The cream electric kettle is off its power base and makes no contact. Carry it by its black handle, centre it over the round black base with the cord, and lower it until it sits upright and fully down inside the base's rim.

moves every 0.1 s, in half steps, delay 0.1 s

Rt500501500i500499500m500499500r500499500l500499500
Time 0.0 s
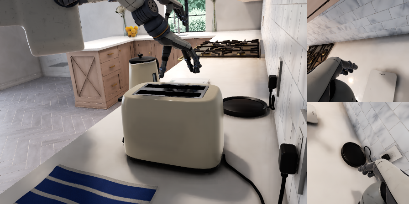C520 R518544447500600500592500540096t515488623i521606624m504606625r487607622l472604602e453453408 L526513552499600500408499461096t515512623i521394624m504394625r487393622l472396602e453470589

R500500510500496500500t500512501i500488501m500488500r500488500l500491505 L502500508
R499502524500488500500t500511501i500487501l500492504 L505500520
R497504542500482500500t500515501i500486501m500488500r500489500 L507500534498500500500
R498502556502476500500t500513500i500488500m500488500r500489500l501490504 L508500544
R496500564502470500500t500512500i500490500m500488500r500488500l500492502 L508500550
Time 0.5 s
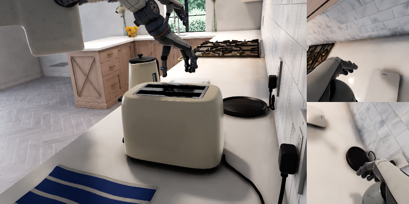C520 R518545453500600500587500549075t515502624i521591626m504593625r488594622l472594607e455455409 L528513557499600499408499461096t515512623i521394624m504394625r487393622l472396602e452470591

R496502570502464502500t500506500i500498500m500498500r500493500l500495501 L506502552
R497502572504464502500t501521498i500490499m500495499r500495500l500495500 L504504546
R496500570504464500500t500508500i500495500m500497500 L501504542
R496498564504464500500t501523496i500486498m500491499 L501504532500498500500
R496498564504462502500t499490500i500503500m500498500 L501504524
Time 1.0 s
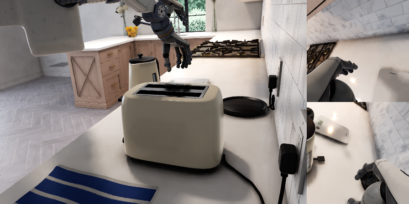C520 R517545472499600503566499575044t515521624i521578625m504583625r488583622l473584609e461465409 L529514570499600499408499461096t515512623i521394624m504394625r487393622l472396602e448471596

R496496562504462502500i500505500 L500502514
R496496558506464502500t499485502
R498496554506464502500
R496496552506464502500
R494496552506464502500
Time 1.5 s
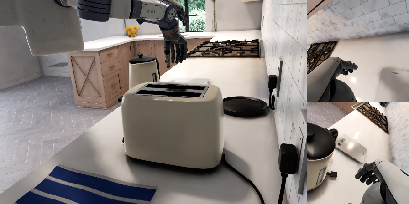C520 R515544489495600507536496593054t514512625i521581625m504581625r488583622l473584609e465489413 L529514572499600499408499460096t515512623i521394624m504394625r487393622l472396602e447471598

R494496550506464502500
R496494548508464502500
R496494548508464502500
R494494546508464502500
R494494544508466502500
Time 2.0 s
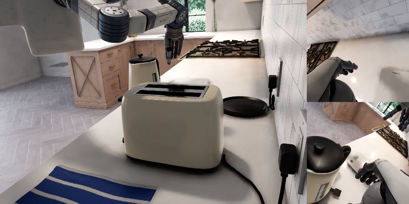C520 R514542502491599511503490599054t514512625i521582625m504581625r488583622l473584609e473503425 L529514572499600499408499460096t515512623i521394624m504394625r487393622l472396602e447471598

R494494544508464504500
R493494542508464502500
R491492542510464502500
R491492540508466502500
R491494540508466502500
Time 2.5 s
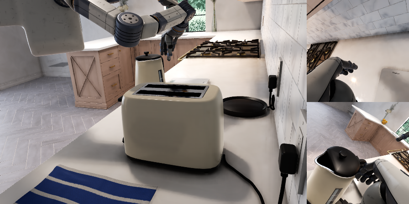C520 R512540514484598515469481593054t514512625i521582625m504581625r488583622l473584609e482508440 L529514572499600499408499460096t515512623i521394624m504394625r487393622l472396602e447471598

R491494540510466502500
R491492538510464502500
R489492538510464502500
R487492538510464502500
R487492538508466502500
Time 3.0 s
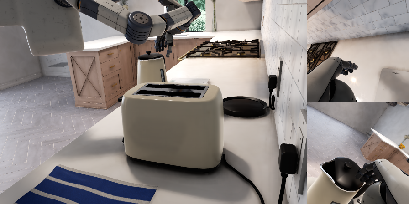C520 R509538525478596517441473576054t514512625i521582625m504581625r488583622l473584609e488508456 L529514572499600499408499460096t515512623i521394624m504394625r487393622l472396602e447471598

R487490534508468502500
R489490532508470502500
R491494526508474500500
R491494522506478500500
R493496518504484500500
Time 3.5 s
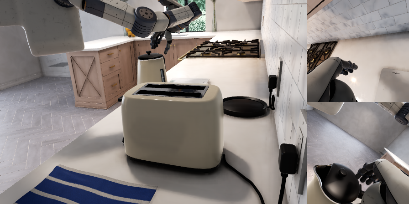C520 R506536534472594517422467553054t514512625i521582625m504581625r488583622l473584609e492505472 L529514572499600499408499460096t515512623i521394624m504394625r487393622l472396602e447471598

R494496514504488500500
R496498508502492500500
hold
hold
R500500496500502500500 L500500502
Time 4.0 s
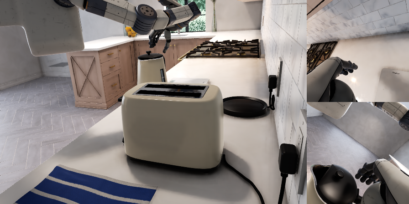C520 R504535536470594516418466546054t514512625i521582625m504581625r488583622l473584609e492503478 L529514572499600499408499460096t515512623i521394624m504394625r487393622l472396602e447471598

R495496482500508500500t501490499i500510500m500510500r500510500l500510498 L506496512
R489490464500514498500t501490499 L515490525500500498500
R482486443500522498500t500491500e487524400 L523486537502500496500
R475482427500528498500t500496500m500503500e476522381 L526486547502500496500
R471478415500534496500 L524488547502500496500
